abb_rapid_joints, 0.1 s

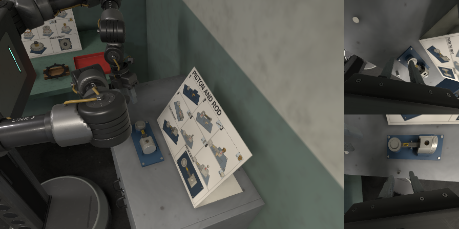R joints 98 3 -106 121 -69 -18 -4, 420 4 108, 23 18 -95, 51 -86 -4, 40. L joints 96 32 -104 124 -66 -13 49, 471 145 115, 20 -21 -96, 73 -62 29, 38. Torso joints 824. Camera 537 -639 898, 9 66 -75, 99 -9 4
T_ROB_R: MoveAbsJ [98.0,2.9,-105.8,120.7,-69.1,-17.8,-4.1], vmax, fine, tool0;
T_ROB_R: g_MoveTo 40.3;
T_ROB_L: MoveAbsJ [96.5,31.6,-104.3,123.9,-65.6,-13.5,49.4], vmax, fine, tool0;
T_ROB_L: g_MoveTo 37.7;
Set_torso [824.0];

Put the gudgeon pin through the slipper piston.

T_ROB_R: MoveAbsJ [94.9,0.5,-107.6,117.9,-67.7,-21.1,-11.7], vmax, fine, tool0;
T_ROB_L: MoveAbsJ [97.1,34.0,-105.8,127.2,-67.6,-15.2,41.5], vmax, fine, tool0;
